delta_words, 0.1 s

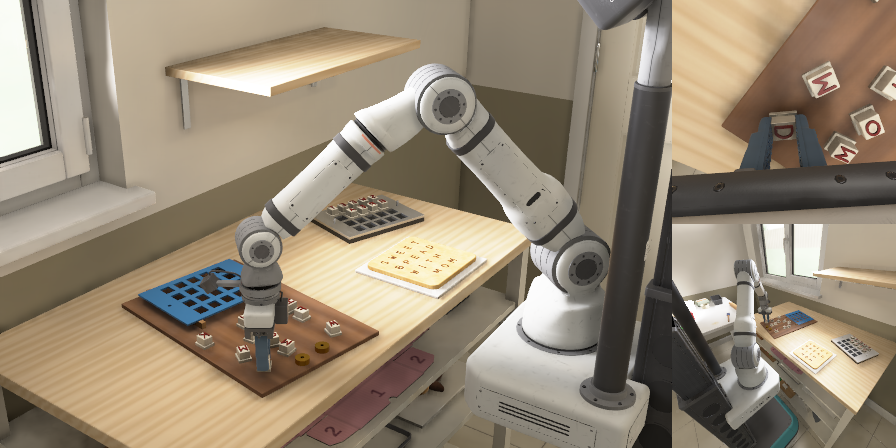R -128 799 1251, 0 100 1, 1 -1 100, 22. Base. Camera 834, 0 40 92, 100 0 0

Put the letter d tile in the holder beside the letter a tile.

R up 18 away 1 close 22
